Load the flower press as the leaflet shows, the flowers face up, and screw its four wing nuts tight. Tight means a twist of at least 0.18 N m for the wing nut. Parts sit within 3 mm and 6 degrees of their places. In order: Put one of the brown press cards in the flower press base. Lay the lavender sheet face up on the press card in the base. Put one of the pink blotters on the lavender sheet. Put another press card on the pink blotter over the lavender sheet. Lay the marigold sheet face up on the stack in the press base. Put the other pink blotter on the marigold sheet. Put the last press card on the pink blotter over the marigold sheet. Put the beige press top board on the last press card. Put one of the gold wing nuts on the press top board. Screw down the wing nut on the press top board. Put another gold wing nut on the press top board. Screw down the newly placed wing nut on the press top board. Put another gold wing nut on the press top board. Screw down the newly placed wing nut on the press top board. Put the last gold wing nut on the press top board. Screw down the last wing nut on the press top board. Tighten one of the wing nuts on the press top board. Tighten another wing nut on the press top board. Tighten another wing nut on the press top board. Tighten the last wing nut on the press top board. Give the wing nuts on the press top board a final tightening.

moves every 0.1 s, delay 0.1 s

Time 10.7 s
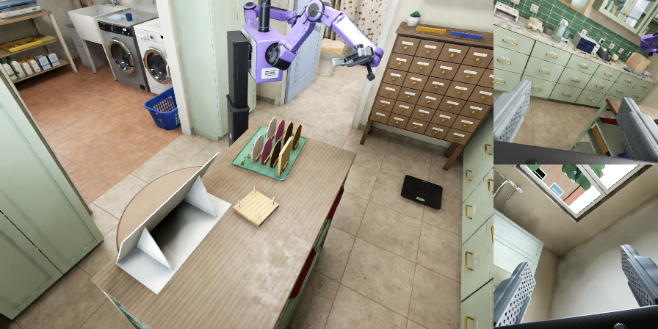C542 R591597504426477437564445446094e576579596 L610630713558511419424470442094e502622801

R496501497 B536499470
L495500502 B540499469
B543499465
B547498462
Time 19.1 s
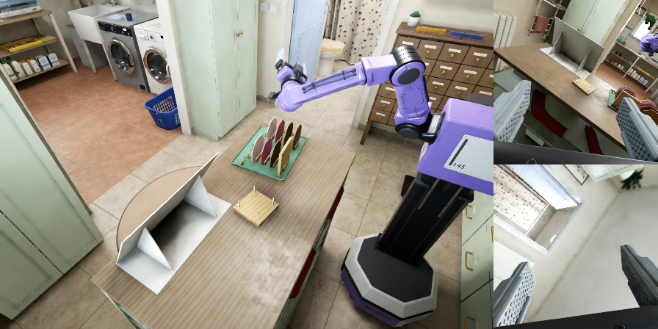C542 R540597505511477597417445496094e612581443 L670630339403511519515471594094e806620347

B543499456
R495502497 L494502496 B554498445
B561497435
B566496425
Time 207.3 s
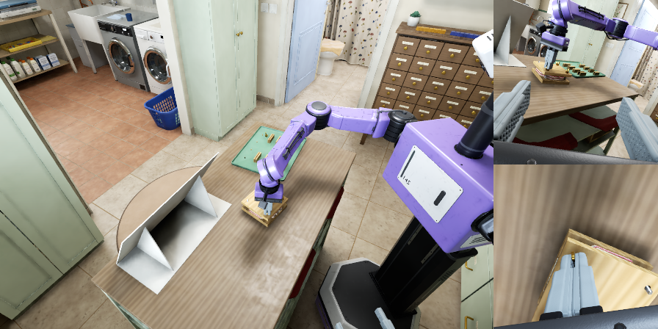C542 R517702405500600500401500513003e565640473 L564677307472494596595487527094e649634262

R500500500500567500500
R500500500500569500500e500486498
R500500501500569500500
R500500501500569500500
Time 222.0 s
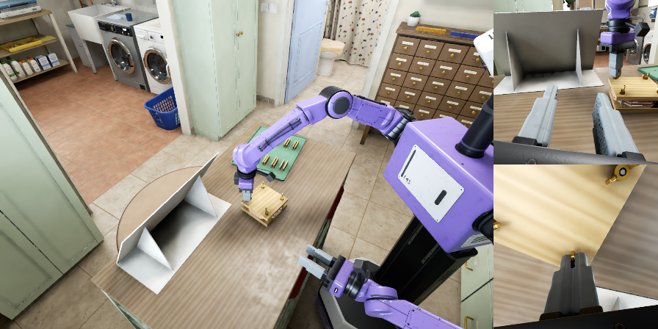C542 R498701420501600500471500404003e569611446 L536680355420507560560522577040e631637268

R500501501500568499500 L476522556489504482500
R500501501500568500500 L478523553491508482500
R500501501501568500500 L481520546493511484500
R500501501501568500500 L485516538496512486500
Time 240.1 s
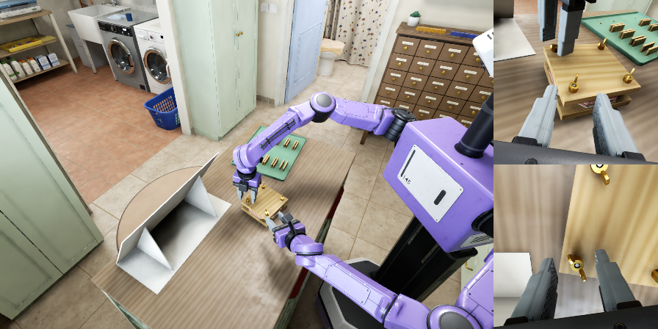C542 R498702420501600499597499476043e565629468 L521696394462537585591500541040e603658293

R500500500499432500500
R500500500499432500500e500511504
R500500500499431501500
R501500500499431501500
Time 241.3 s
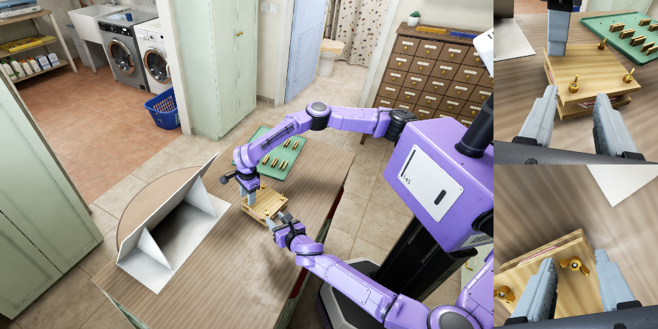C542 R498702420501600500429501570043e564640471 L521696394462537585591500541040e603658293

R501500500500468500500
hold
hold
R500500500500500500500
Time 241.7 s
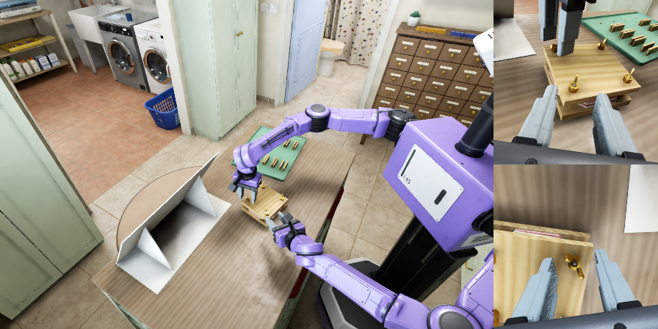C542 R498702420501600500407501538043e565642471 L521696394462537585591500541040e603658293

hold
hold
R500500500500500500460
R500500500500500500460
R500500499500500500465
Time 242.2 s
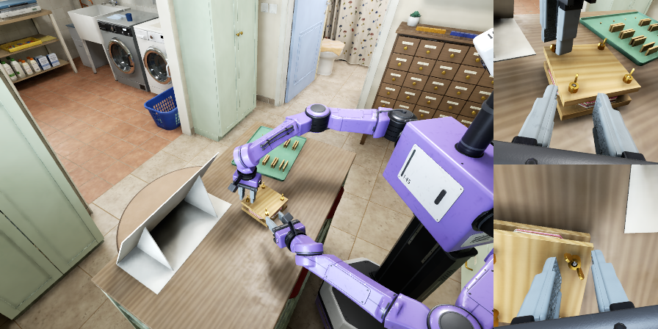C542 R498702420501600500407501538006e565642471 L521696394462537585591500541040e603658293

hold
hold
R500501500500515500500
R500501500500537500500
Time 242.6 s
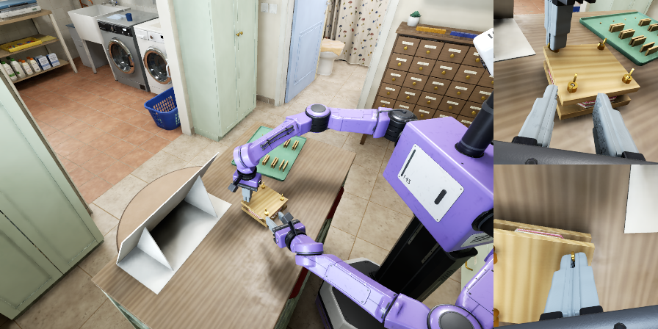C542 R498702420501600500409501540003e565642471 L521696394462537585591500541040e603658293

R500501500500557500500e500493501
R500501500500566500500
R500501500500569500500
R500501500501569499500e500492498
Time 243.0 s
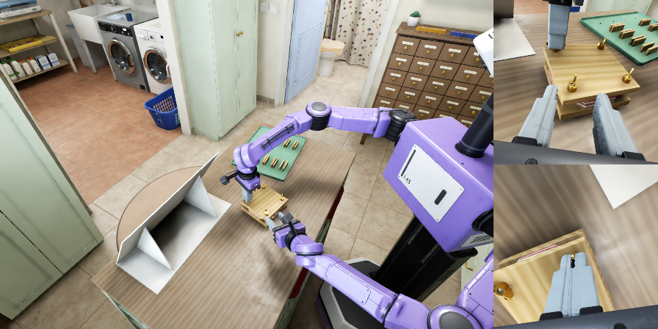C542 R498702420501600499450501586003e565640471 L521696394462537585591500541040e603658293

R500501500501569499500
R500501500501569499500
R500501500500569499500e500489497
R500500500500569499500
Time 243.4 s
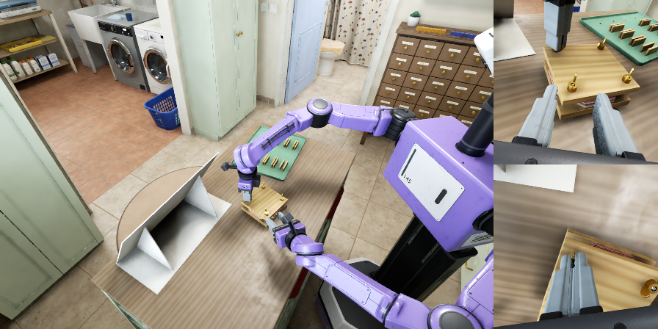C542 R498702420500600499530500595003e564636470 L521696394462537585591500541040e603658293

R500500500500569499500e500491497
R500500500501569499500
R500500500501569499500e500492495
R500500500500569499500
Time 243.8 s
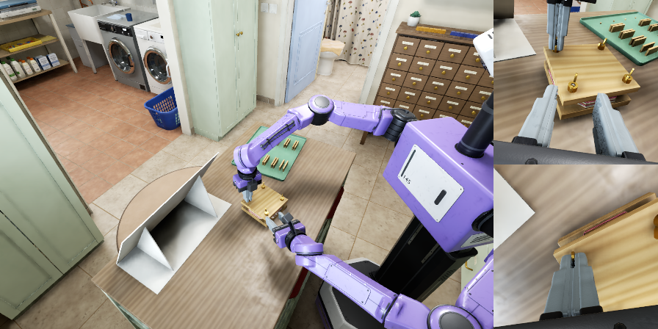C542 R498702420501600500595499532003e565631469 L521696394462537585591500541040e603658293

R500500500500569499500
R500500500501569499500e501489494
R500500500501569499500
R500500500501569499500
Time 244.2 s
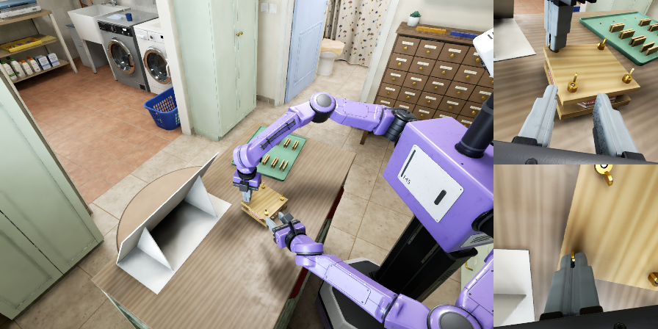C542 R498702420501600499587499451003e565628467 L521696394462537585591500541040e603658293

R501500500501569499500e501489493
R501500500501569499500
R501500500501568499500
R501500500501568499500e501489490
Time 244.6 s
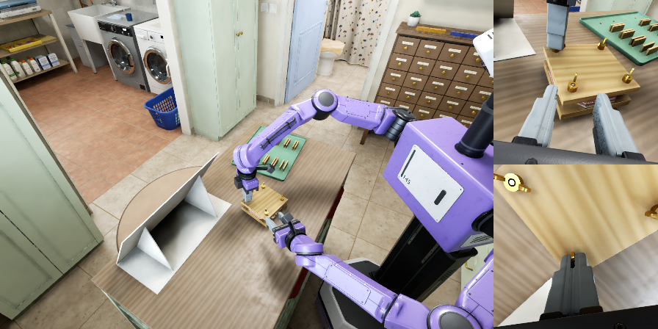C542 R498702420500600499522499402003e565623465 L521696394462537585591500541040e603658293

R501500500501569499500
R501500500501569499500
R501500500500569499500e501490489
R501500500500569499500
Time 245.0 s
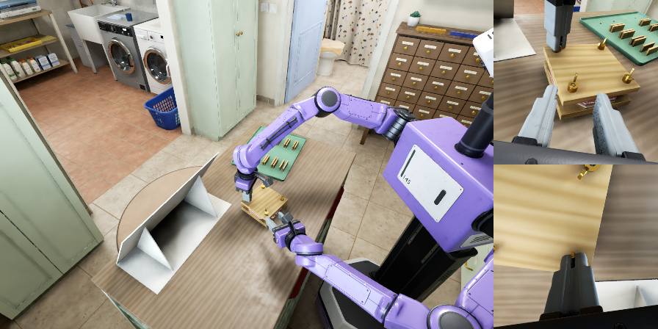C542 R498702420501600500443500418003e566619461 L521696394462537585591500541040e603658293

R500500500500569499500
R500500500500569499500e502491487
R500500500500569500500
R500500500501569500514
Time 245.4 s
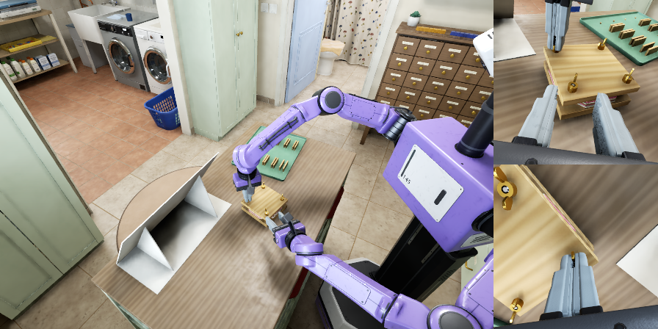C542 R498702420501600499401501487003e567616456 L521696394462537585591500541040e603658293

R500500500501554500512e502494490
R500500500501532500500
hold
hold
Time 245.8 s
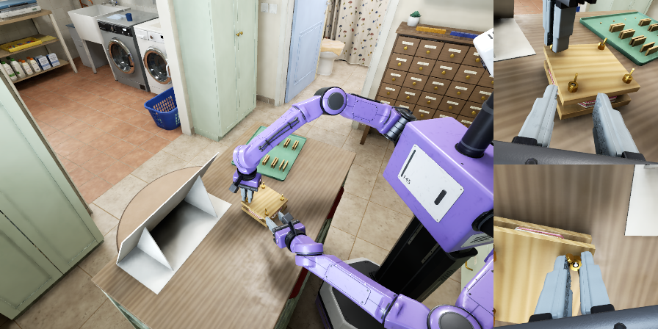C542 R498702420501600500406501535015e567614454 L521696394462537585591500541040e603658293

hold
hold
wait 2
R500499500 L500500501
R500495500 L498501504
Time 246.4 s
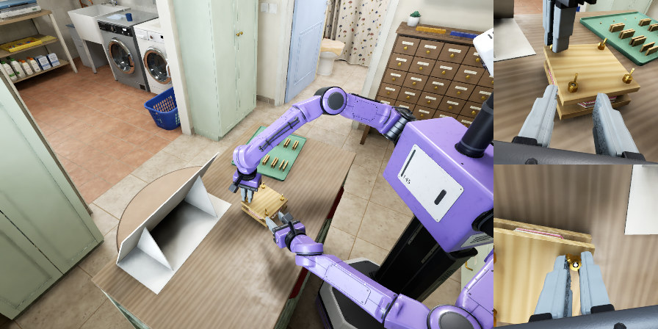C542 R498702420501600500407501536015e567614454 L521696394462537585591500541040e603658293

R500490500499496500500 L496503509
R500490500499477500500 L494505512500501500500
R500493500499455500500 L494506513
R501497500500438500500 L493506513
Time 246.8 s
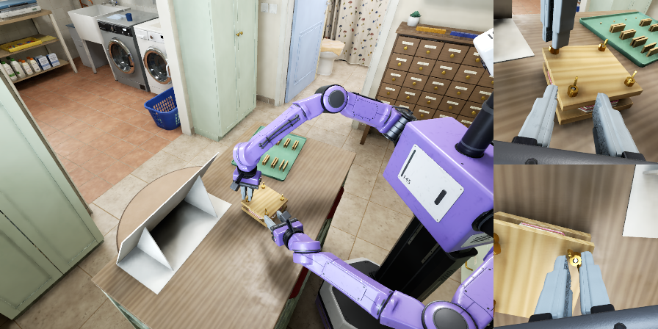C542 R498699420501600499401501514015e568613455 L519698398463537585592500540040e601660297

R500499500500432500500e497510513 L493505512500501499500
R500499500500431500500 L494505512
R500500500500432500500 L495504510
R500500501500432500500e497513513 L497503507
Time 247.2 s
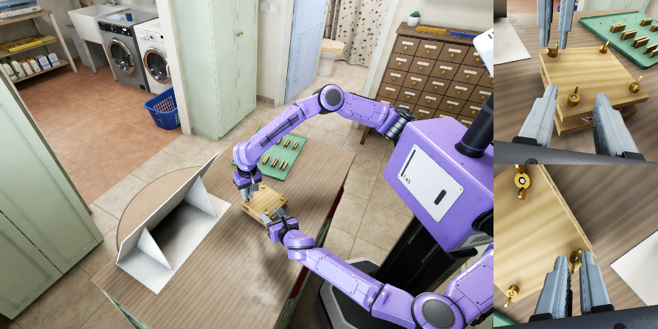C542 R498699420501600500423501437015e567616460 L517700402464538585592499539040e599661301

R501500500499432500500 L498501504500500501460
R500500500499432500500
R500499500499432501500 L500500500
R500499499500431501500e498512510
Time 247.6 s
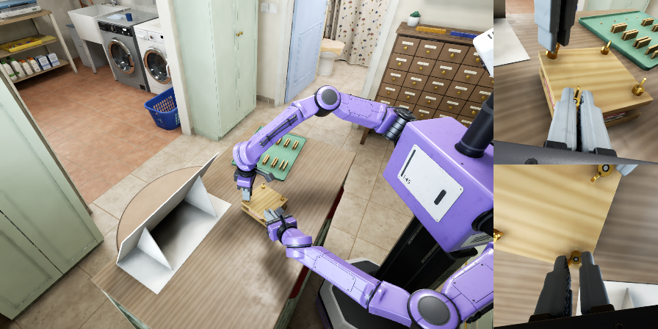C542 R498699420501600499494500400015e566620464 L516700403464537585592500539003e599662302

R501499500500431501500
R501500499500431500500
R500500500500432500500
R500500499500432500500e499513506
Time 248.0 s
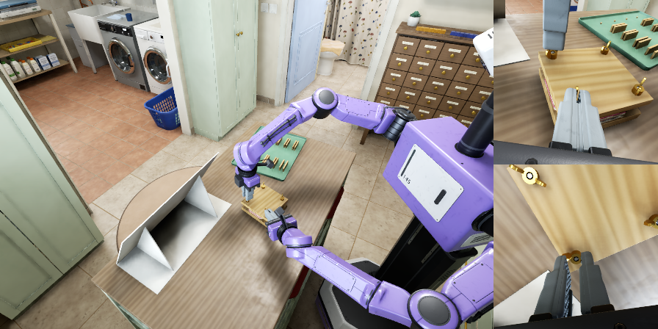C542 R498699420501600500562499422015e565623466 L517700403464537585592500539002e599662302

R500500500500432500500
R500499500500432500500
R500499500500431501500e499512506
R500499499500431501500
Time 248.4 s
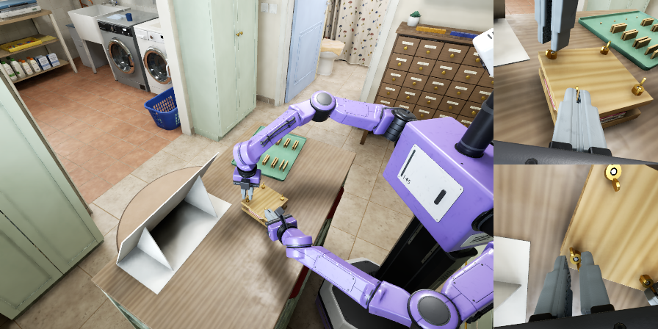C542 R498698420501600500600499493015e565628468 L517700403464537585592500539002e599662302

R501500500500431500500
R501500500500432500500e499510503
R500500500500432500500
R500500499500432500500e500512503
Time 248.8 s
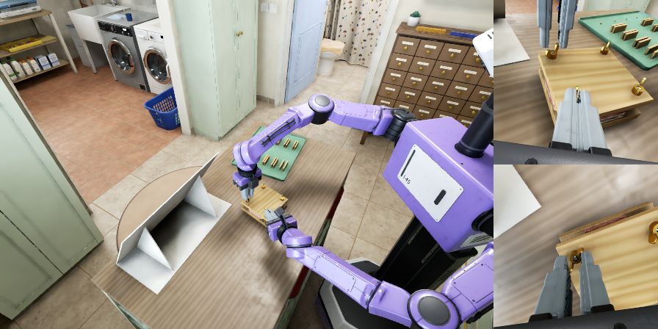C542 R498698420501600500565500576015e565632470 L517700403464537585592500539002e599662302

R500499499500432500500
R500500500500432500500e500514503
R500500500500431500500
R500501500500431500500
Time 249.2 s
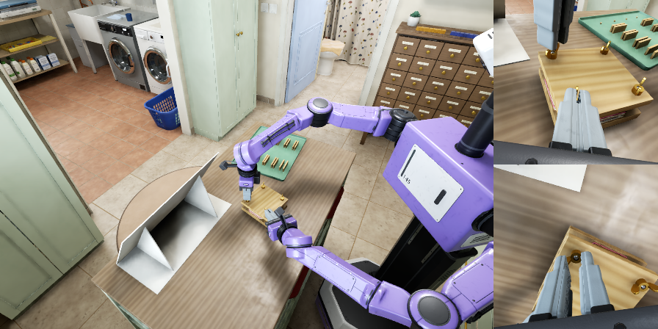C542 R498698420501600500488500599015e564637471 L517700403464537585592500539002e599662302

R500500500500431500500e500511502
R501499500499432500500
R501500500500436500500
R500500499500455500500
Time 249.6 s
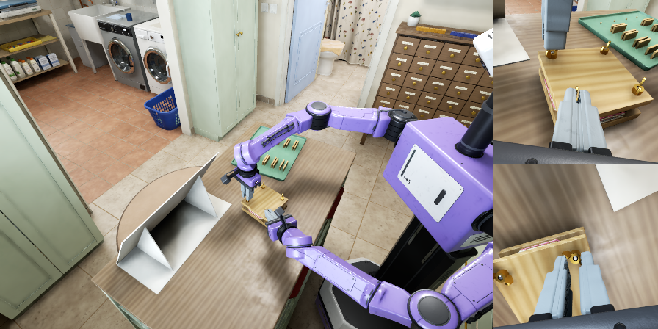C542 R498698420500600500425500566015e565639471 L517700403464537585592500539002e599662302

R500500499500477500500
hold
hold
hold
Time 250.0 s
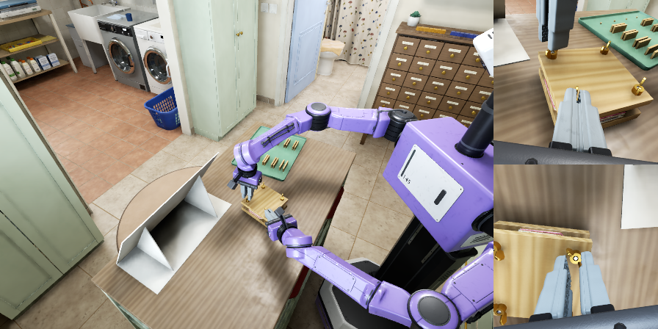C542 R498698420500600500409500541015e565640471 L517700403464537585592500539002e599662302

R500500500500500500500
hold
hold
L500500499
hold
hold
R500500500500500500508
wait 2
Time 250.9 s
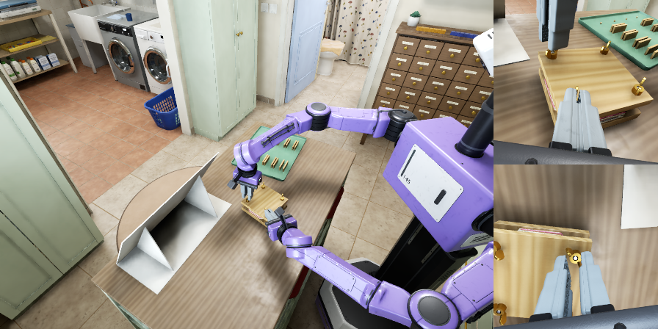C542 R498698420500600500409500541021e565640471 L517700403464537585592500539002e599662302

hold
R500501499
R501504499
R501507499
R500509500
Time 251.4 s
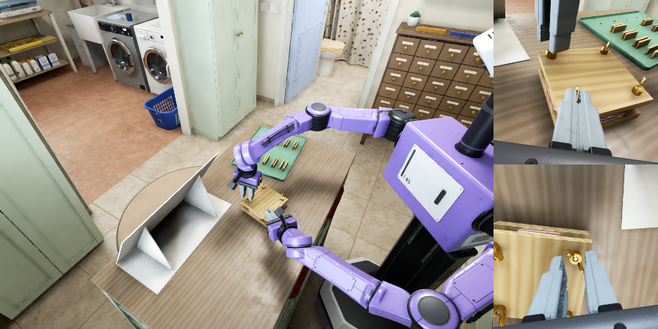C542 R498699420500600500409500541023e565641471 L517700403464537585592500539002e599662302

R500507500
hold
hold
hold
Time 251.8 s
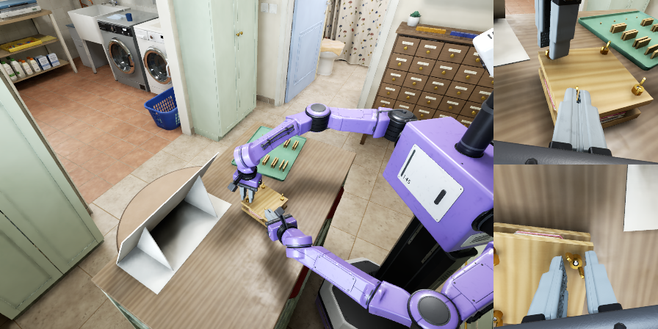C542 R498701420500600500409500541023e565641471 L517700403464537585592500539002e599662302

R500500500500500500478
hold
hold
hold
R500500499500511500500e501502501
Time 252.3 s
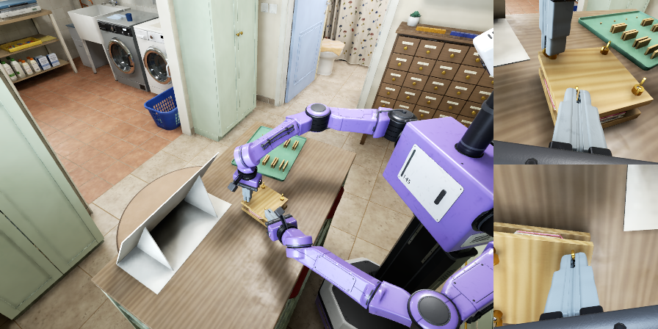C542 R498701420500600500409500541003e565642471 L517700403464537585592500539002e599662302

R500500499500530500500
R500500499500548500500
R500500499500558500500e500491500
R500500500500560500500
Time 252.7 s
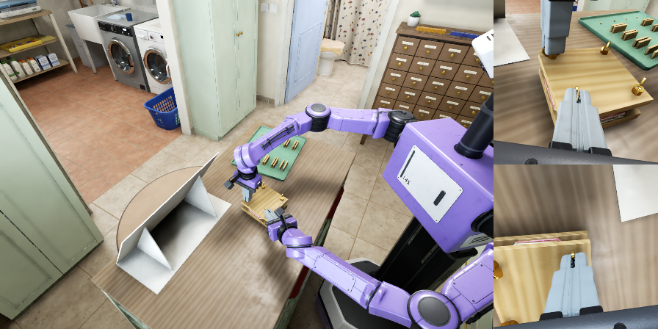C542 R498701420500600500430500571003e565640471 L517700403464537585592500539002e599662302

R500500500500560500500e500493500
R500500500500560500500
R500500500501561500500
R500500500501561500500e500492498
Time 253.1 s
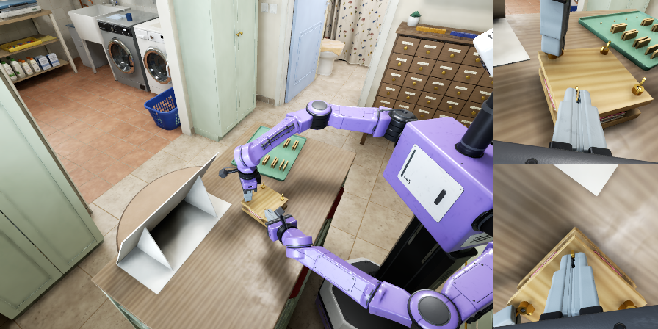C542 R498701420500600499486501599003e565638471 L517700403464537585592500539002e599662302

R500500500501561500500
R499500500500561500500
R499500500500561500500
R499500500500561500500e501492498
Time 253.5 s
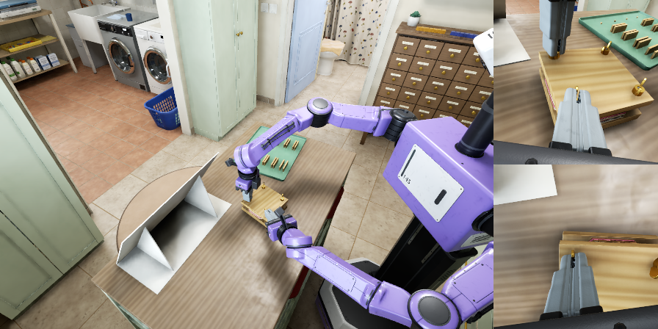C542 R498701420500600500563500578003e565634470 L516700403463537585592500539002e599662302

R499500500500561500500
R500500500500551500500
R500500500500531500500
hold
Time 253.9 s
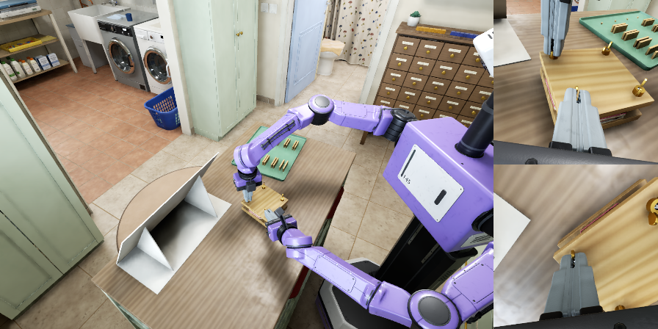C542 R498702420500600500598500522003e565631469 L516700403463537585592500540002e599662302

hold
hold
R499500500500513500500
R499500500500523500500
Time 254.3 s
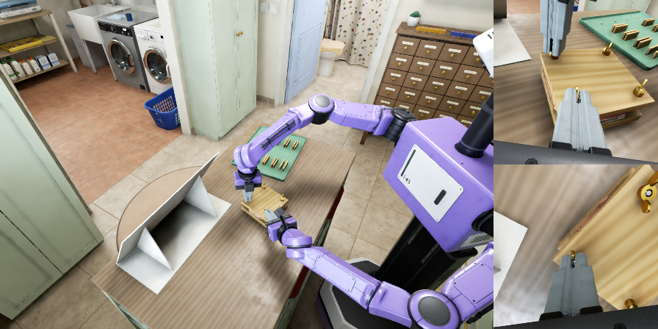C542 R498702420500600500599500517003e565631469 L516700403463537585592500540002e599662302

R499500500500523501500
hold
hold
hold
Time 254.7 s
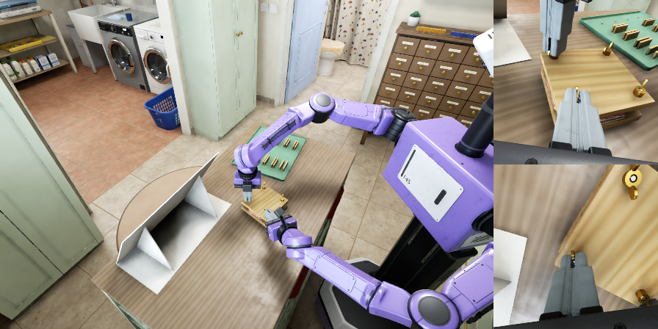C542 R498702420500600500600500496003e565629469 L516700403463537585592500540002e599662302

R500500500500501500515
R500500500500501500513
hold
R500500500
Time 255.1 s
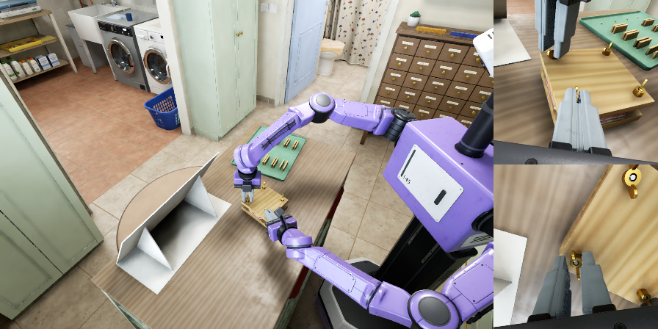C542 R498702420500600500600500495016e565629469 L516700403463537585592500539002e599662302

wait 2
R500499500
R500495500e500501501
R501490500500496500500e501499503
R506490500500478500500e502499508
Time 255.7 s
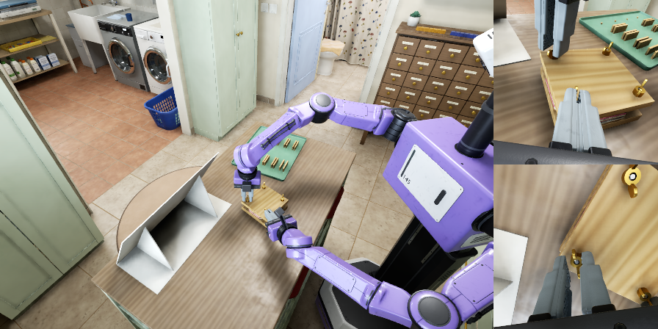C542 R498700420500600500600500496016e565630469 L516700403463537585592500539002e599662302

R513493501500456500500e503502515
R524497501500439500500e506505525
R533499502500434500500e508504530
R542500502500433500500e511503534
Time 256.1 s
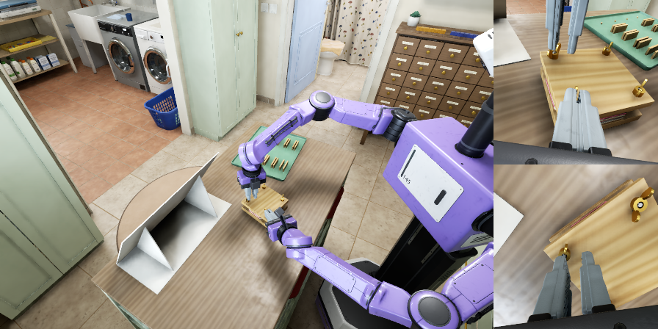C542 R503699420500600500589500545016e566630473 L516700403463537585592500539002e599662302

R547500502500433500500e513505535
R550500501500433500500e513509533
R549500501501433499500e513509529
R544500501501433499500e512508524
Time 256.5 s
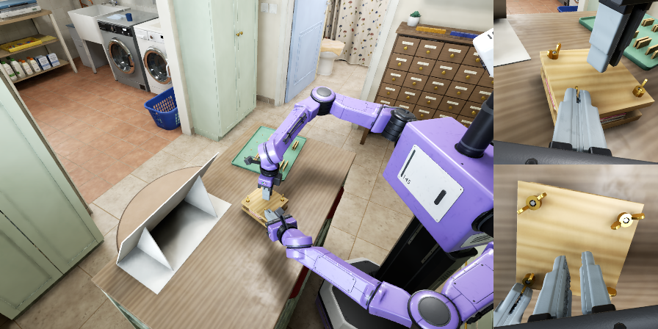C542 R519698421499600500528500596016e570632485 L516700403463537585592500539002e599662302

R537500501501432499500e510509519
R526501501500432499500e507510513
R515500501500433499500e504512508
R507501500500433499500e502511504
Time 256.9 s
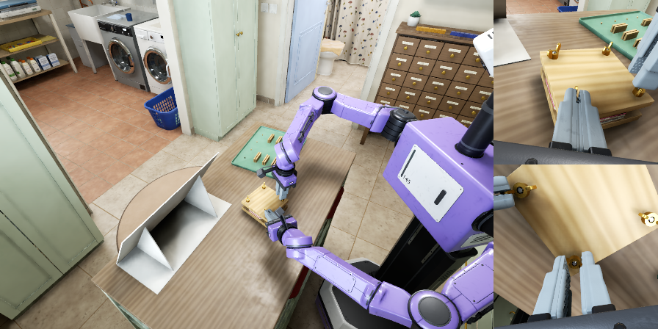C542 R532698421499600500441500580016e574636493 L516700403463537585592500539002e599662302

R502500500500437499500e500511501
R501500500500455500500
hold
R500500500500494500500
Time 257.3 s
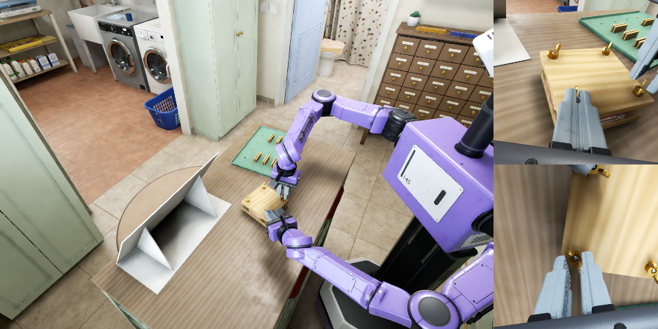C542 R532698421500600500406500535016e574638494 L516700403464537585592500539002e599662302

hold
hold
R501504500500494500500
R501507500500489500500
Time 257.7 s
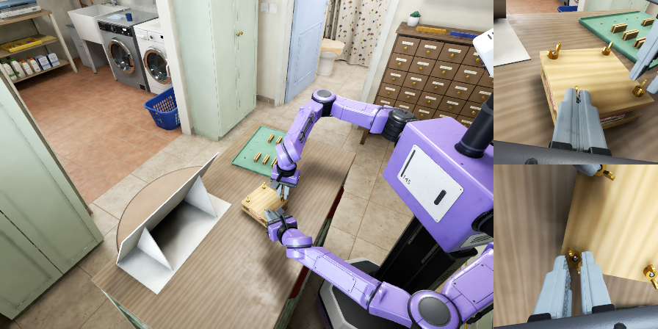C542 R532698421500600500406500533016e574639494 L516700403464537585592500539002e599662302

R501510501500485500500
R501509501500486500500
R501506500
R501503500
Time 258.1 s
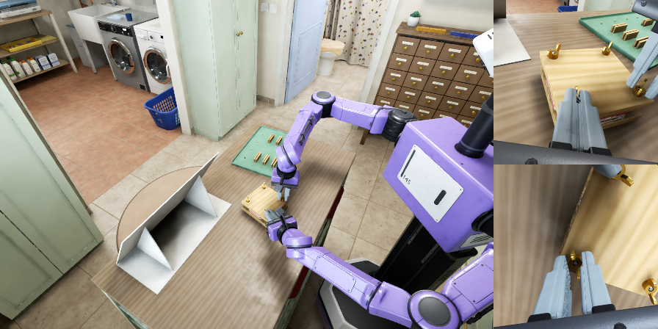C542 R532702421500600500401500517016e574640494 L516700403464537585592500539002e599662302

R500501500500499500500
R500500500500499500484
hold
R500499500500500500500
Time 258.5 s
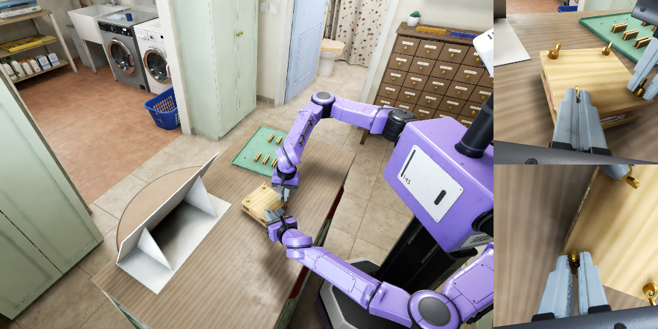C542 R532702421500600500401500515003e574641494 L517700403464537585592500539002e599662302

hold
R500499500500504500500
R500499500500523500500e500498500
R500500500500545500500
R500500500500561500500e500492500
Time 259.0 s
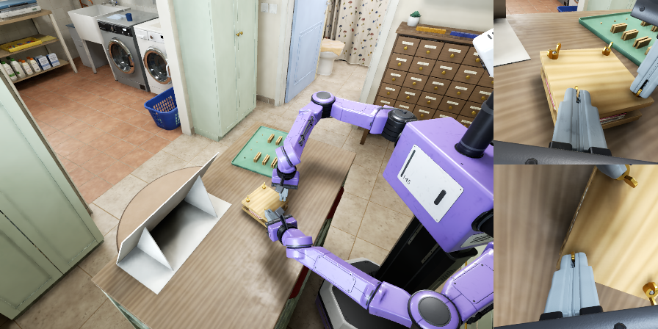C542 R532702421500600500402500521003e574641494 L517700403464537585592500539002e599662302

R500500500500566500500
R500500500500567500500e499491498
R500500500500568500500
R500500500500568500500
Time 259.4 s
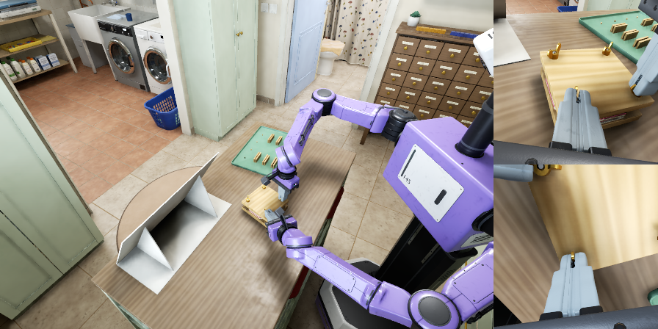C542 R533702421500600500443500582003e574637494 L516700403464537585592500539002e599662302

R500500500500568500500e499489497
R500500500500568500500
R500500501500568500500e500490498
R500500501500569500500
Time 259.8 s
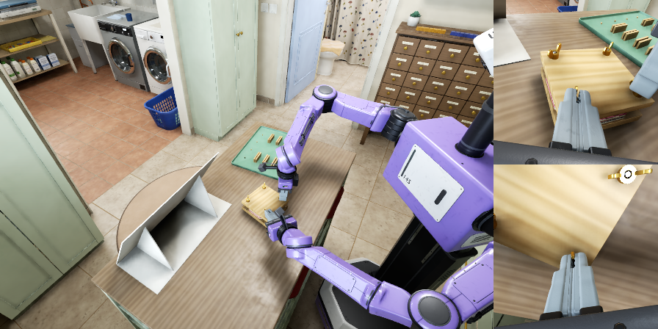C542 R533702421500600500521500598003e574633493 L516700403464537585592500539002e599662302

R500500501501565500500e500488497
R500500501501546500500
R499500501500524500500
R499500501500508500500
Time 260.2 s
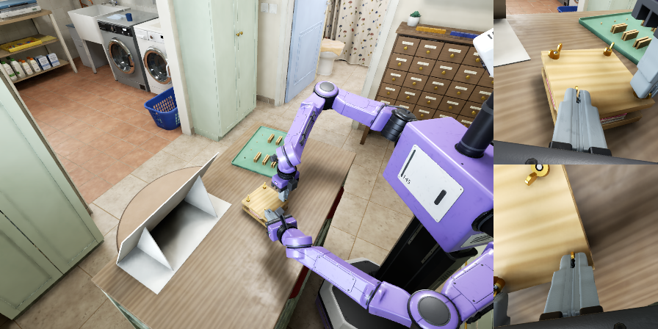C542 R533702421500600500581500558003e574629492 L516700403464537585592500539002e599662302

hold
hold
R499500501500516500500
R499500501500528500500
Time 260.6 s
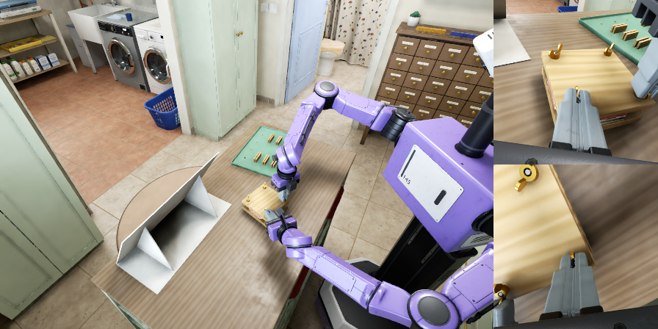C542 R533702421500600500585500553003e574629492 L516700403463537585592500539002e599662302

R499500501500527500500
Re500500500
hold
hold
